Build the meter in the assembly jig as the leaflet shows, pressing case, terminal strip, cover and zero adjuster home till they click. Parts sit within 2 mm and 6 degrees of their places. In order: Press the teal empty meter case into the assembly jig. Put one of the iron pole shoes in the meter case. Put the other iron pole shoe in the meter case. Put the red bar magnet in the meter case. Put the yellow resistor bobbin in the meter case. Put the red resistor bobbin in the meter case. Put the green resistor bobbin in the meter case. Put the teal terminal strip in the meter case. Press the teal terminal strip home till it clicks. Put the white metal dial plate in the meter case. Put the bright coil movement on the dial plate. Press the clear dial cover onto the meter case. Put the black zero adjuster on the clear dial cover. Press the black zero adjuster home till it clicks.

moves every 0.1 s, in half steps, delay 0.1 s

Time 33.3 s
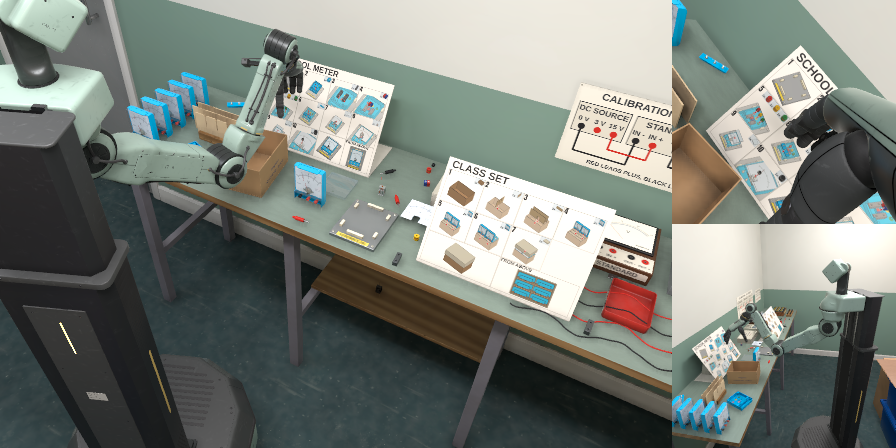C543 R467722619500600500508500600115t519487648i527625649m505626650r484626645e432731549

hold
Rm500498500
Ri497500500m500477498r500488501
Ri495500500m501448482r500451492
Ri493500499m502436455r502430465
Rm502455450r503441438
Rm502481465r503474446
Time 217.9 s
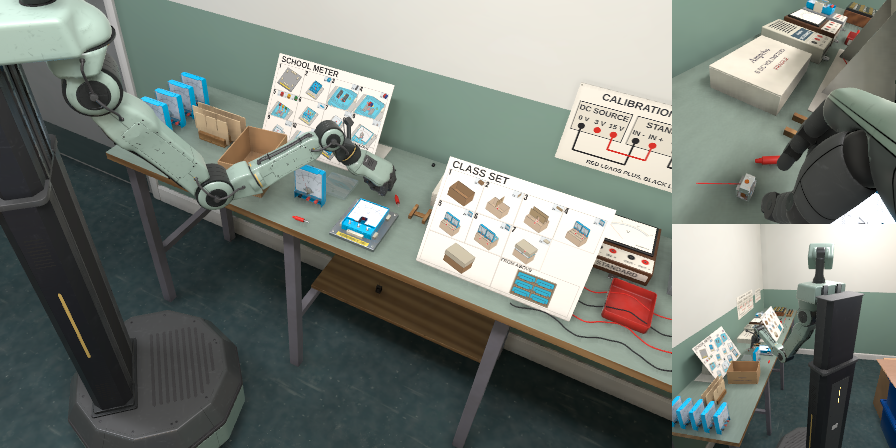C543 R540771583514593535592500462015t519531649i520580650m508552589r487548579e425741540

R516530540500498500500
R510530525
R504526507500500500500
R501516498
hold
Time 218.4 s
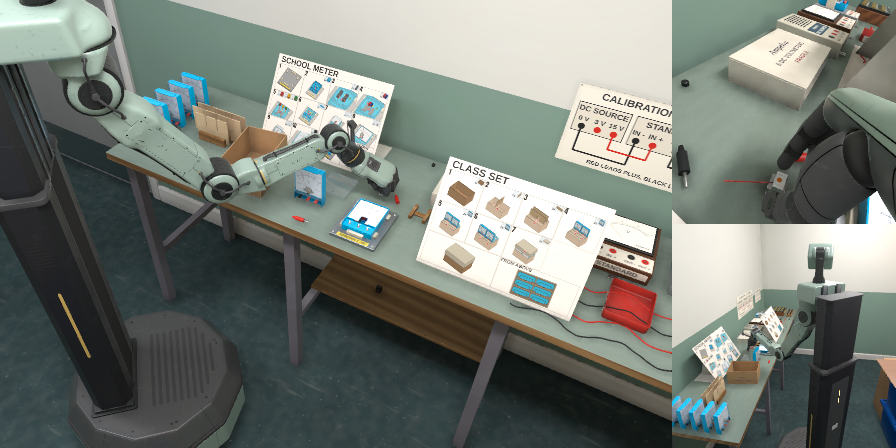C543 R543778590514593535593500463015t519532649i521580650m508552590r487548579e427739543

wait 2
Rt500504500i500497500
Rt500508500i500493500
Rt500510500i501491500
Rt500503499i500497499
Rt501506498i501494498m500500498r500501498
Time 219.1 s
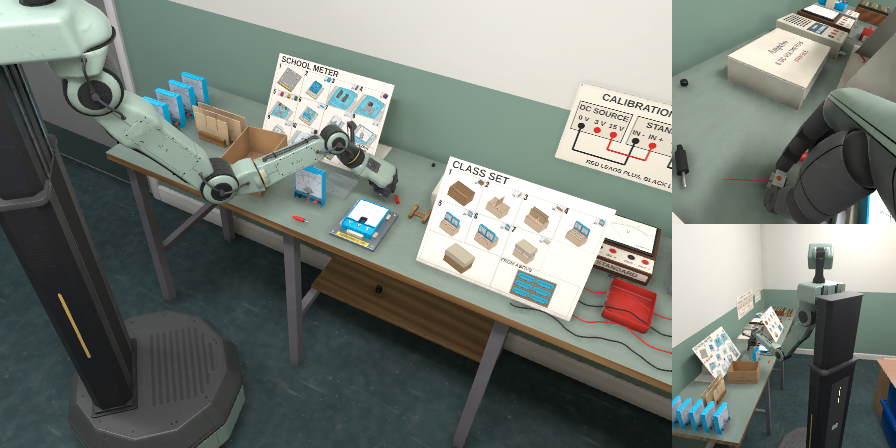C543 R543778590514593535593500463005t519538649i521574650m508552590r487548579e427739543

Rt501511496i502490496m500500496r500500496
Rt501512497i502489497
Rm500500496r500500496
Rm500500496r500500497
Rm500500496r500500497
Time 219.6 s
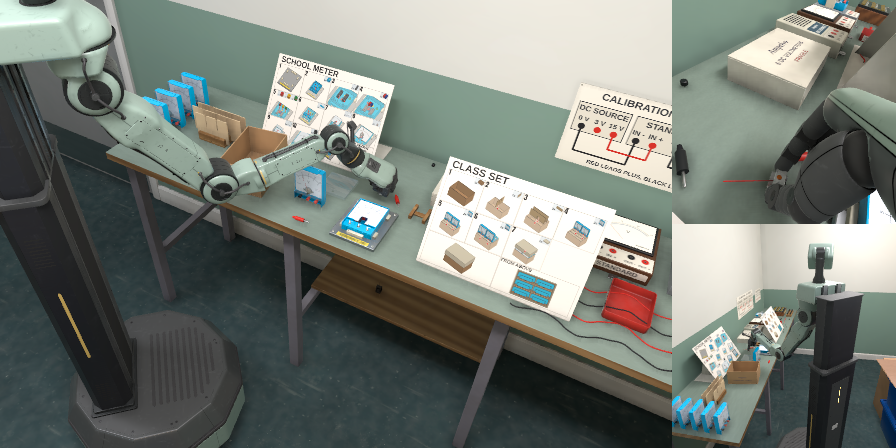C543 R543778590514593535593500463003t519540648i522573650m508552585r487548575e427739543

Rm500500496r500501497
R497486497501500498500
R494462492502502494500t502511497m500500496r500501497
R486450475505504489500
R473450449507508481500m500501497r500501497
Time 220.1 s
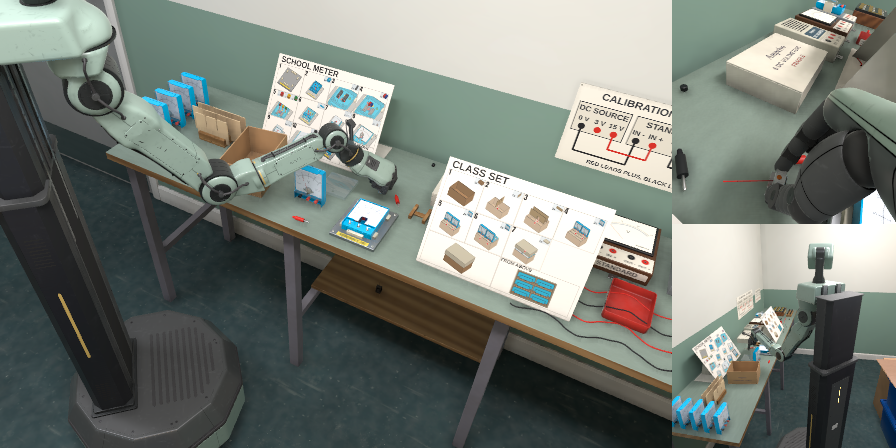C543 R542774589516592535593498463003t519540648i522573650m508552579r487549571e426740542

R462456427508510477500
R457464414507508481500
R459472406503508490500m500501499r500502499
R464480403497506503500
R468492406496506515500
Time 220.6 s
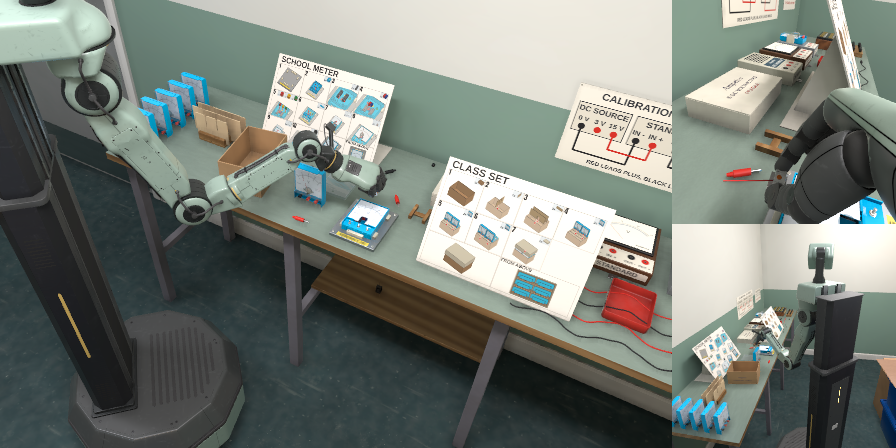C543 R533762569534586538588486455004t520540648i522573650m508554576r487551567e409750532

R476510415493504525500
R483526433493502527500
R492532467495500517500
R498530491498500508500
R500518500
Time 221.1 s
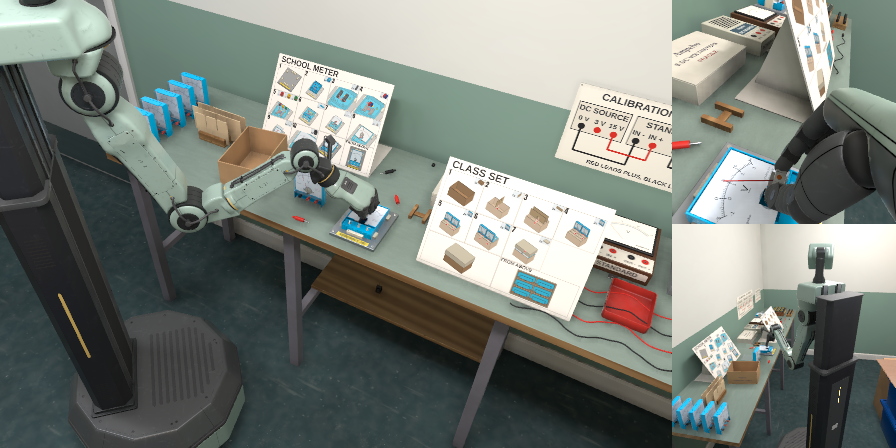C543 R527766549519592533588499453004t520540648i522573650m508554576r487552567e410750527

R500504500
hold
hold
R499500502498502501500
R497502503496506501500
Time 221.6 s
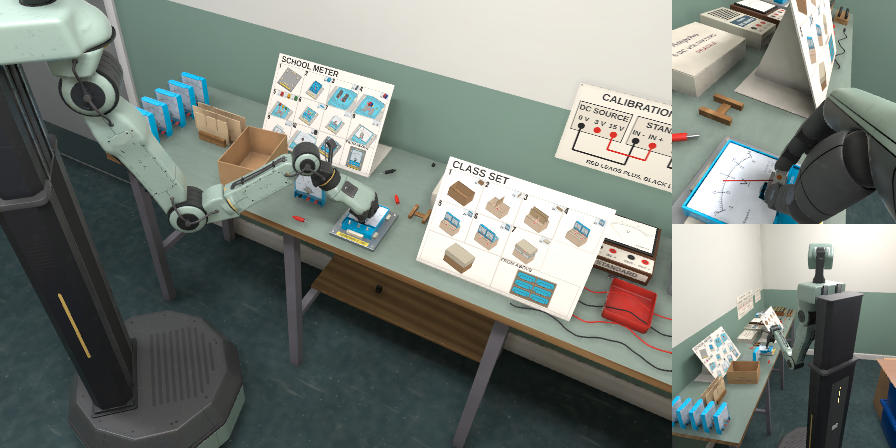C543 R527769549518593533588500452004t520540648i522573650m508554576r487552567e410750527

R497502503496508501500
R497502503497508503500
R499502504
R501504502498502501500
hold
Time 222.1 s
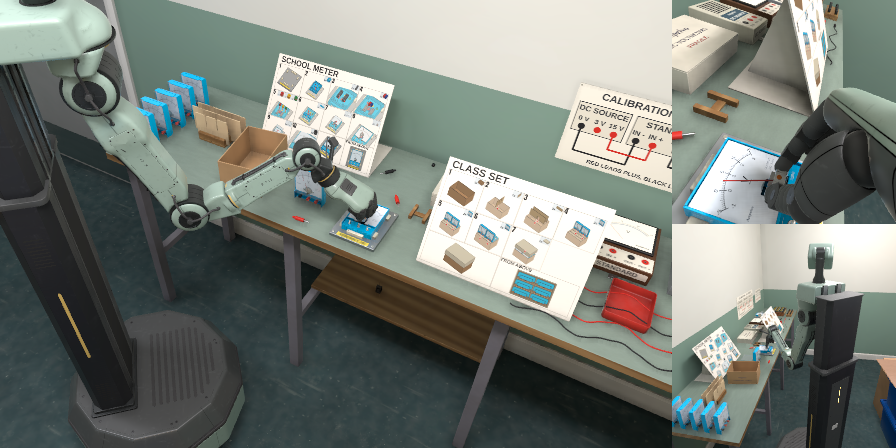C543 R526769550518594529585500448004t520540648i522573650m508554576r487552567e410750528

R500502500500500500500
R498502499
hold
hold
R501502498
